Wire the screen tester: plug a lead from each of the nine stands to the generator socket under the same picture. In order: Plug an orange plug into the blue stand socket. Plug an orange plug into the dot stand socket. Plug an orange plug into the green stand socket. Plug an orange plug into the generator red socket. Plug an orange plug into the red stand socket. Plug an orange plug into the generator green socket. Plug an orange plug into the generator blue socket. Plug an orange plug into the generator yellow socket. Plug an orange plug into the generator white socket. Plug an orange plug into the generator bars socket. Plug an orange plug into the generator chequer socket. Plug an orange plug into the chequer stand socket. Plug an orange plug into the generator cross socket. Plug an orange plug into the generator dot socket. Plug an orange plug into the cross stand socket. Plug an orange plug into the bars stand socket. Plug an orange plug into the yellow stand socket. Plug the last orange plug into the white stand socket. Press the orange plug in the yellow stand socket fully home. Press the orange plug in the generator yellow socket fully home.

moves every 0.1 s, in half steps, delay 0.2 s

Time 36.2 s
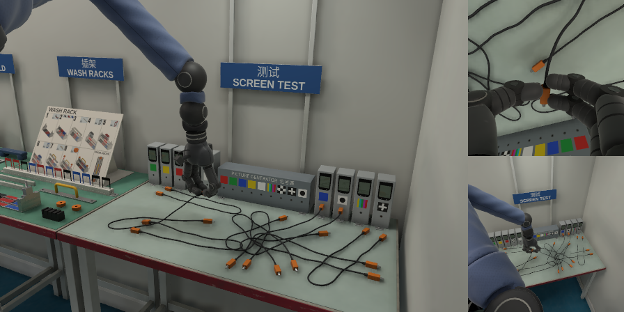C517 R474609511509599509431500573004t500484659i515509660m485513660e389447518

B500500531
B500500545
B500500557
B500500565
B500500569
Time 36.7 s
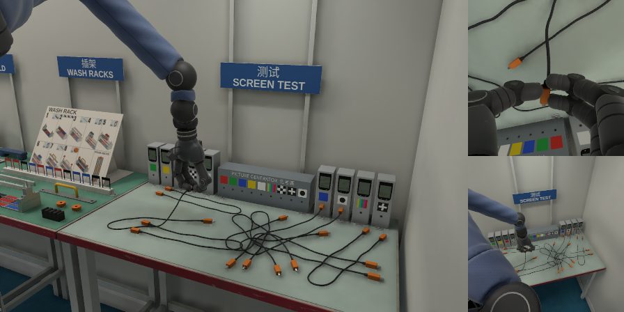C517 R460609526508599510424500565004t500484659i515509660m485513660e371447524

B500500569
B500500564
B500500555
B500500542
B500500526
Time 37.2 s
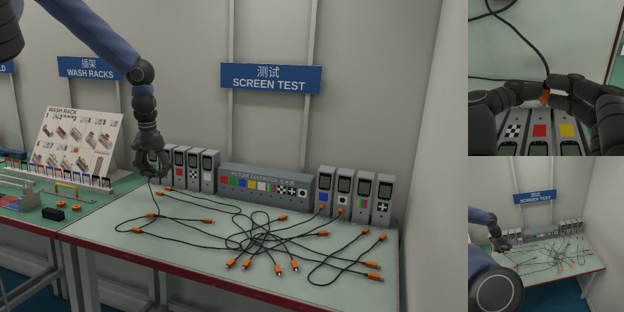C517 R421609553506599511410500545004t500484659i515509660m485513660e337447529

B500500511
hold
hold
hold
hold
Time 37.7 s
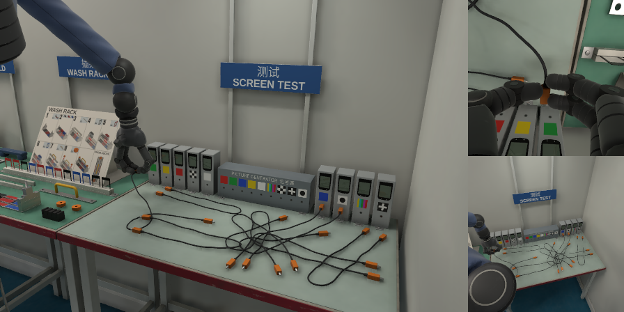C517 R410609558505599512408500539004t500484659i515509660m485513660e330447529

R500508513
R502520529500498500500
R505532546
R507540558500496500500
R507540556500496500500
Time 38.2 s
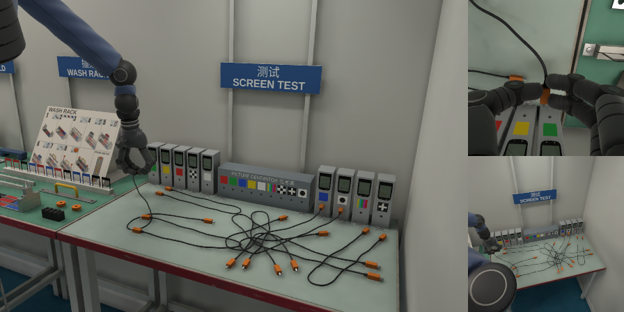C517 R411613562505599511407500538004t500484659i515509659m485513660e332452532

R508534550500498500500
R505524538
R504516523
R503506510
hold
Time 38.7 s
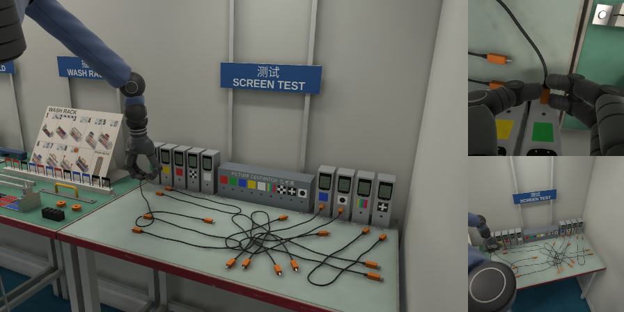C517 R413622575504599510407500536004t500484659i515509659m485513660e337459536

hold
hold
hold
hold
R496496499
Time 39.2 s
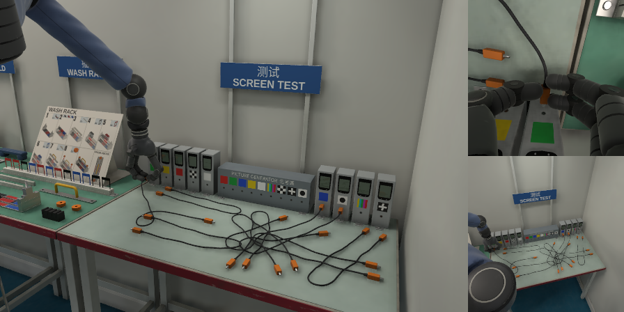C517 R413623577504599511407500536004t500484659i515509659m485513660e338460536

hold
Rt500520487i500485491m500483491
hold
hold
hold
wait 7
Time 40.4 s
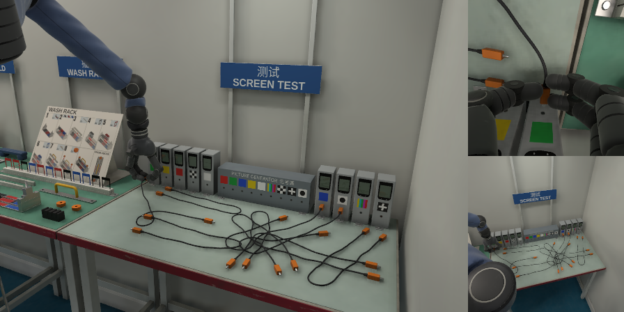C517 R413623577504599511407500536004t500484659i515509659m485513660e338460536

hold
hold
hold
hold
hold
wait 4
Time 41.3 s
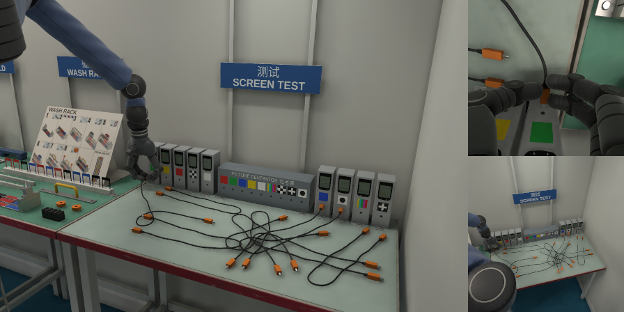C517 R413623577504599511407500536004t500484659i515509659m485513660e338460536

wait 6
R502498505497500501500
R505498510
R506496513497500501500
R504496512497500501500
R503496510
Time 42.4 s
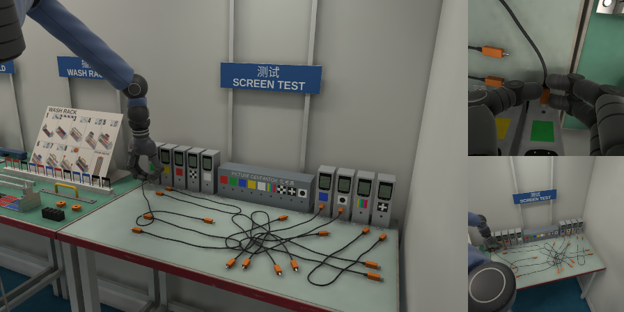C517 R414624579503599510407500536004t500484659i515509660m485513660e340461537

R503496510
R503496510
R505496510
R506496513
R505496515
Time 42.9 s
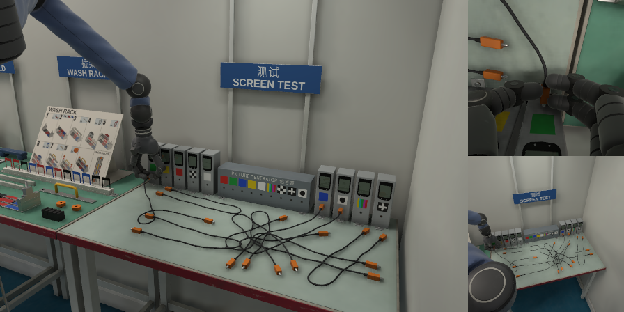C517 R415623581503600508407500536004t500484659i515509660m485513660e342461538

R507496517
R507496517
hold
hold
hold
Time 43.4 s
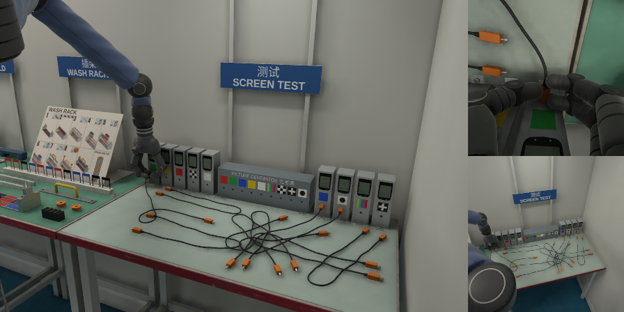C517 R415623583503600508407500536004t500484659i515509660m485513660e343462539

R501498504
R498498499
R497498497
R498496495
hold
hold
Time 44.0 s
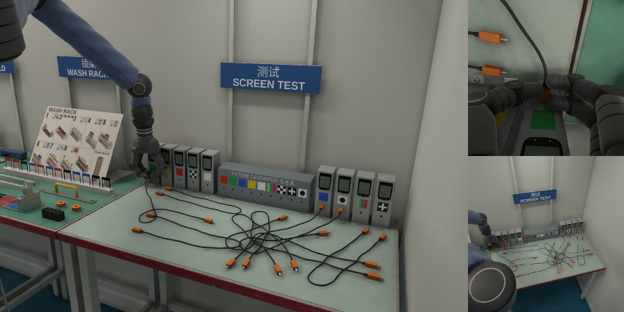C517 R415623583503600509407500536004t500484659i515509660m485513660e343461538

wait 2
Rt500514491i500491494m500489494
Rt500502496i500503498m500500497
Rt500494499i500512500m500508499
Rt500492500i500513501m500509500
R497496497t500492502i500511502m500508501
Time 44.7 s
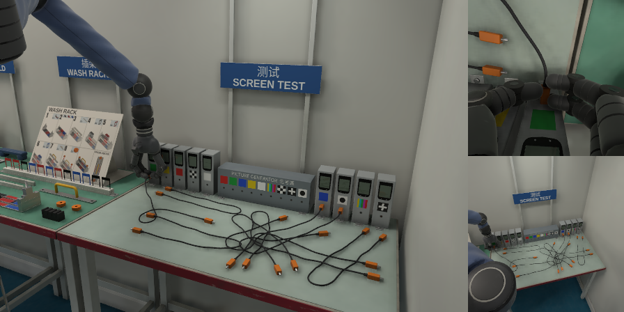C517 R415623582503600509407500536006t500484658i515510658m485514660e343461538

Rt500496501i500504501m500503501
Rt500499500
R499496497t500501499
R497488490500494500500e502498501
R495480483501484498500t500501500e495492496
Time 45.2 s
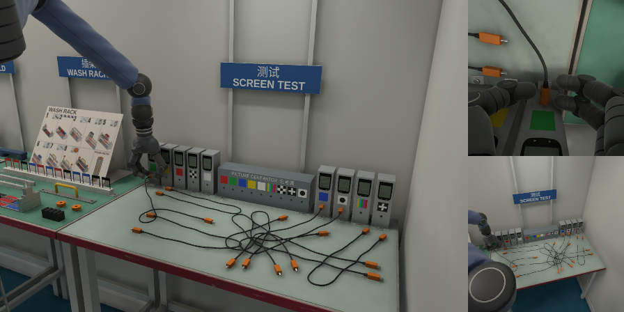C517 R415623582503600508407500536023t500476659i515522660m485522660e342461538

R496472475501466498500
R499470468503450499500
R508470460503438497500
R516474455503430497500
R521482452503426497500
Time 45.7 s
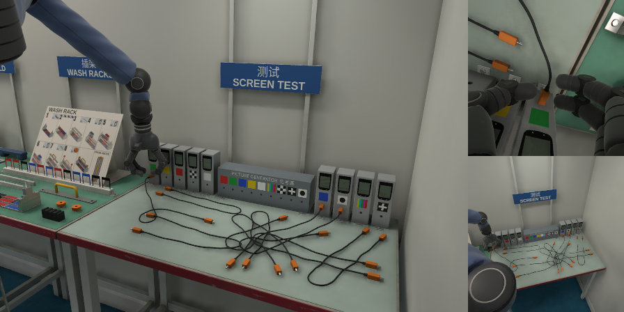C517 R415617575501599511400501500022t500477658i515522660m485522660e338459536

R528490453503426499500e519518513
R532498454501426498500e532524518
R534506459501428496500e536532519
R532516465503432497500e537538520
R530518475503440499500
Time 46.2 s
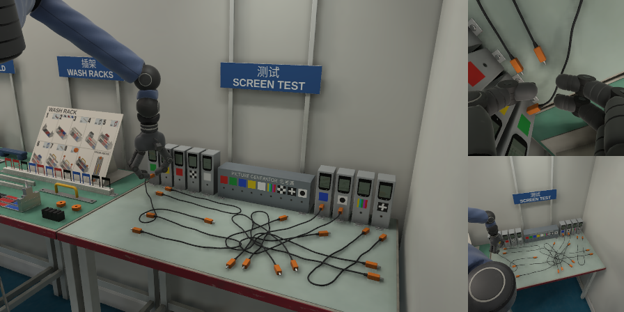C517 R423616563496599512423505436022t500477659i515522660m485522660e342464539

R526524482503454499500
R520528490503468499500
R514530497501484498500
R508526501
R504514501
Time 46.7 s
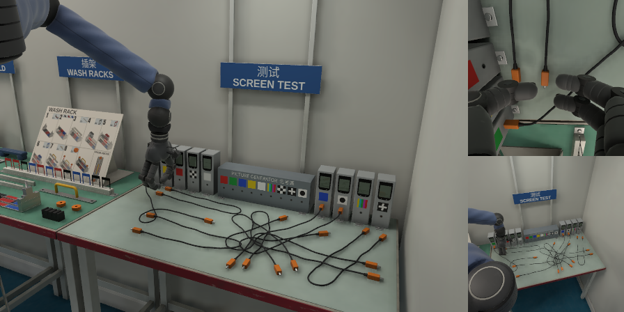C517 R430623560493599512452507412022t500477659i515522660m485522660e349474543

hold
hold
hold
R497508497497500501500t500504500i500496500m500496500
R497520497i500495500m500495500
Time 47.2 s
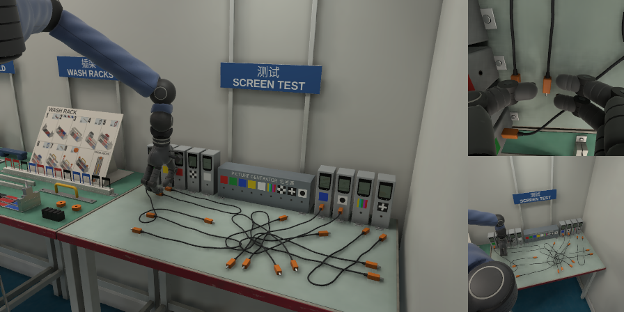C517 R431626560493599512452507413022t500477659i515522660m485522660e350475543

R499526497497500503500t500504500i500495500m500495500
R497522497497500503500t500503500i500495500m500495500
R495514492495500502500t500503500i500495500m500495500
R490504486495500502500t500503500i500495500m500495500
R492502487490500505500t500498500i500495500m500495500
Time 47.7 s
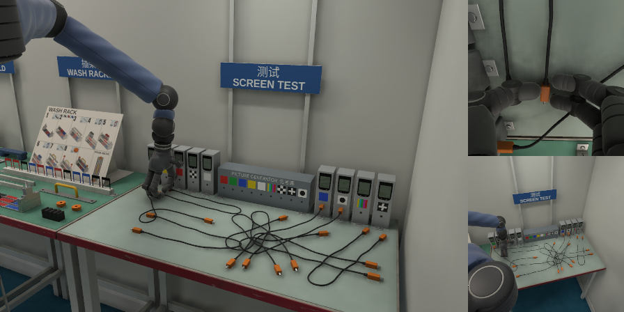C517 R430631560491599508452503412010t500483658i515515660m485515660e352480544

R496500492485500507500i500495500m500501500
R497500497487500506500i500495500m500501500
R499500497t500501500i500499499m500499499
R499498497t500508497i500495497m500492497
Rt500515492i500490493m500487493
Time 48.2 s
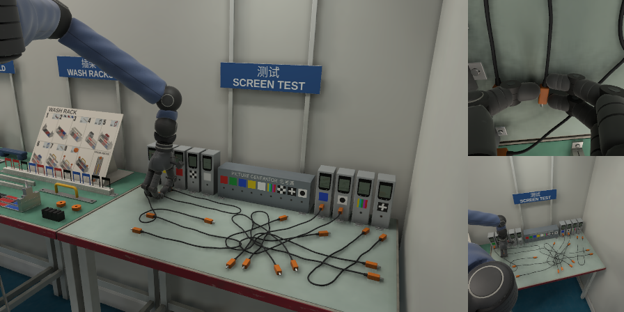C517 R429632558486599500452493413008t500481658i515509660m485513660e356480545

Rt500520488i500485491m500483491
hold
hold
Rt500519488m500483491
hold
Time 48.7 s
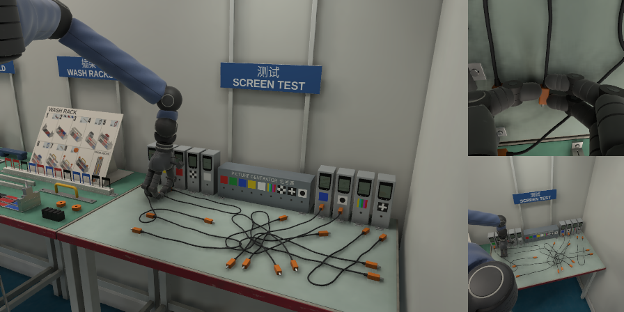C517 R429632558486599500452493412004t500483658i515508659m485511660e356481545

hold
R499482497
R501464496500502500500e513476500
R512446490500516500500
R525434479501532498500
R543430469501550496500
R559434460501564496500
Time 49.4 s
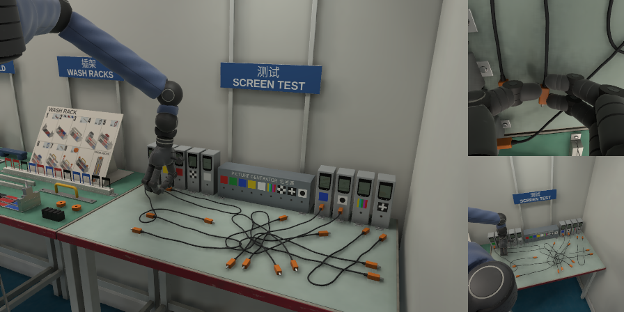C517 R431624556486599501445493417004t500483658i515508659m485511660e357471544

R574448454501572498500
R583462451501572496500
R591476454499572496500e575478506
R593488459499572496500e581486506
R594504468501572496500
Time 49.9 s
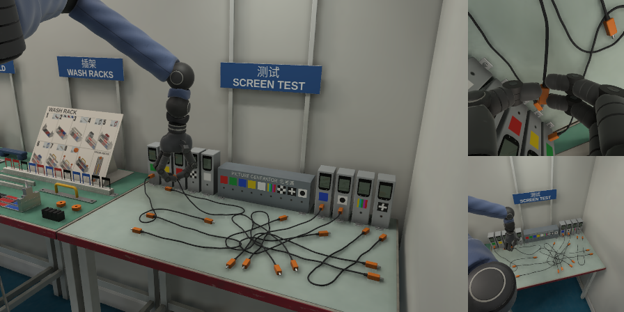C517 R451610546493599509407496464004t500483658i515508659m485511660e372459545

R595518479502570494500
R585530495500562494500
R569536508499550496500
R552538521501528496500
R537536526
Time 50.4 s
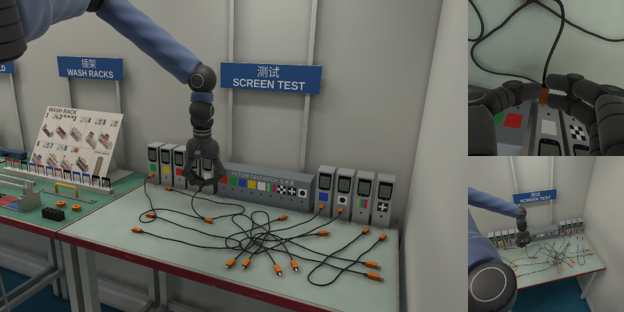C517 R476615541502599511404499527004t500483658i515508659m485511660e391463547

R521528525501500498500
R510518520
R503508510
hold
hold
